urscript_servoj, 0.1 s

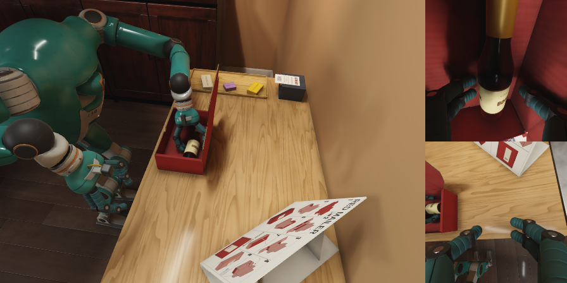R joints 127 125 -93 124 -78 66 -60, 438 -413 975, 43 14 -89, -3 -99 -17, 45, tips 0 -31 146, 12 31 147, -12 31 147. L joints 94 32 -62 93 -115 70 75, 544 -96 813, 24 -41 -88, 97 1 26, 67, tips 0 45 145, 12 -39 145, -12 -40 147. Torso joints 386. Base. Camera 684 -691 1499, -8 67 -73, 99 14 3
servoj([2.2152, 2.1852, -1.6214, 2.1689, -1.3547, 1.1509, -1.0522]) # right
rq_move(164) # right
set_thumb([0.000, -0.031, 0.146]) # right
set_index([0.012, 0.031, 0.147]) # right
set_middle([-0.012, 0.031, 0.147]) # right
servoj([1.6472, 0.5623, -1.0748, 1.6160, -2.0158, 1.2270, 1.3079]) # left
rq_move(119) # left
set_thumb([0.000, 0.045, 0.145]) # left
set_index([0.012, -0.039, 0.145]) # left
set_middle([-0.012, -0.040, 0.147]) # left
set_torso([0.386])
set_base([0.000, 0.000, 0.0000])

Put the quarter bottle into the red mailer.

servoj([2.2160, 2.1859, -1.6201, 2.1696, -1.3543, 1.1522, -1.0518]) # right
rq_move(163) # right
set_index([0.012, 0.032, 0.147]) # right
servoj([1.6554, 0.5775, -1.0643, 1.6433, -2.0038, 1.2469, 1.3196]) # left
rq_move(146) # left
set_thumb([0.000, 0.036, 0.145]) # left
set_index([0.012, -0.035, 0.146]) # left
set_middle([-0.012, -0.034, 0.146]) # left
